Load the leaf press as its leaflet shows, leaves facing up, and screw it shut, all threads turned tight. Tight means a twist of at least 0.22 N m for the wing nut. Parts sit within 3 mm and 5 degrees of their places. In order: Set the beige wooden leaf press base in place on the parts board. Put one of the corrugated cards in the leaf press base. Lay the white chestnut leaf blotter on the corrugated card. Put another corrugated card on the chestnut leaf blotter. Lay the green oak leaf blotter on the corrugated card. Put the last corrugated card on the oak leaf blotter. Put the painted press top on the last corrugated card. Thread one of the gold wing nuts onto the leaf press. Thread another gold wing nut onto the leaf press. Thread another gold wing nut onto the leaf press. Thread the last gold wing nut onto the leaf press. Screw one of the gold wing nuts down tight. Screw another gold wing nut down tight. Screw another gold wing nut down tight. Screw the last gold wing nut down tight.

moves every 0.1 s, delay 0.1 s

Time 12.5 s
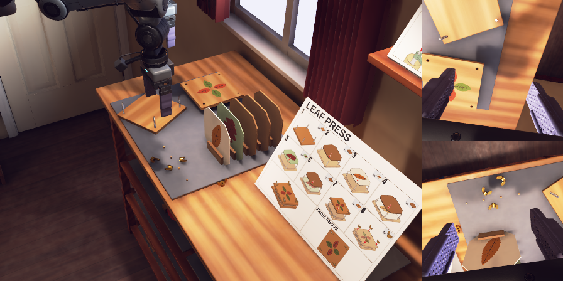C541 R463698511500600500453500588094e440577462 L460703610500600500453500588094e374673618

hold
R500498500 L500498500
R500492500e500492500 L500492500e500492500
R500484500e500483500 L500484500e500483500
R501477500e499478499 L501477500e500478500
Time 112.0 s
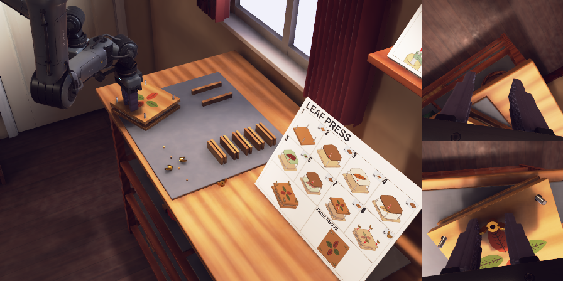C541 R433744570500600500443500582033e404670490 L390734597500600500528500596046e310651626

R500485503500498501500e508501495
R501478506500497501500
R505478515500492500500
R507485527500485500500
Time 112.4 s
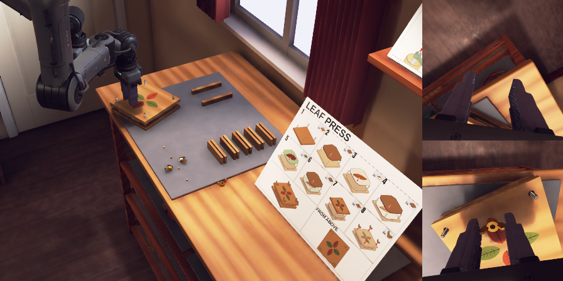C541 R433737572500600500440500580033e410671489 L390734597500600500528500596046e310651627

R509492540500479500500
R512497551500473500500
R513500553500472501500
R512500549501475501500
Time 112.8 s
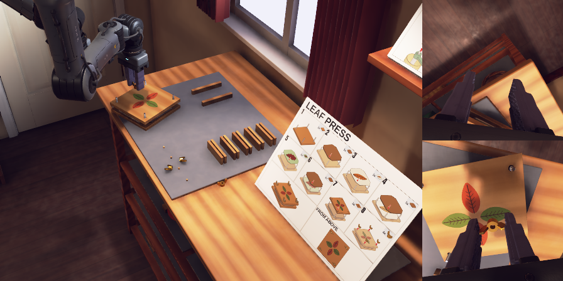C541 R437734588500600500419500559033e414671502 L390734597500600500528500596046e310651627

R508501536501480500500
R505501522501487500500
R503501511500494500500
R501501504500498500500
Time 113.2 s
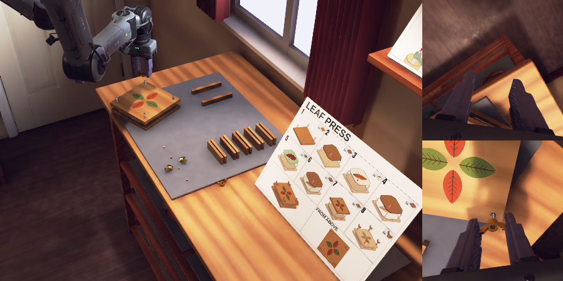C541 R441734604499600500405499532033e416669518 L390734597500600500528500596046e310651627

hold
hold
hold
R501502500
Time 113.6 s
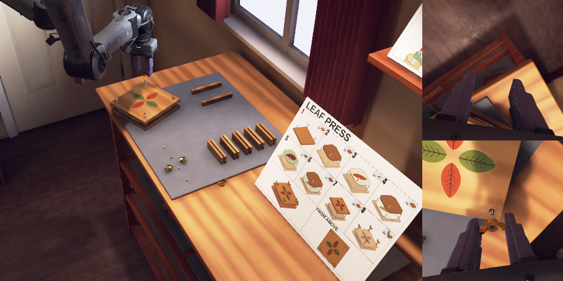C541 R441734605499600500405499530033e417669519 L390734597500600500528500596046e310651627

R501504500
R501507499
R500509499
R500511500
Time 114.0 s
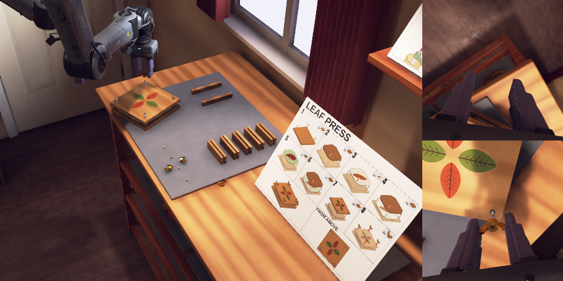C541 R441736605499600500405499530033e417668520 L390734597500600500528500596046e310651627

R500511500
R500510500
R500510500
R500508500
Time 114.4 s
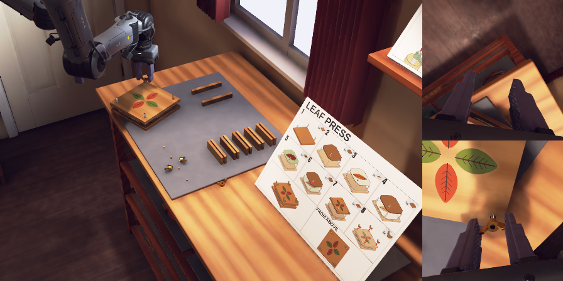C541 R441741605499600500405499530033e416668521 L390734597500600500528500596046e310651627

R500504500
R500502499
hold
hold
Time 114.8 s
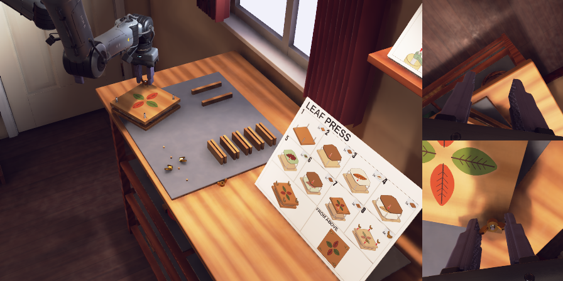C541 R441743605499600500405499530033e416668521 L390734597500600500528500596046e310651627

R500501500500500500514
hold
hold
hold
R500499500
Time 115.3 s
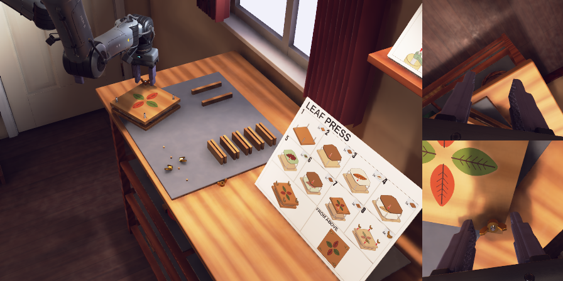C541 R441744605499600500405499530047e416668521 L390734597500600500528500596046e310651627

hold
R500498500
R500494500
R501488499500500500495
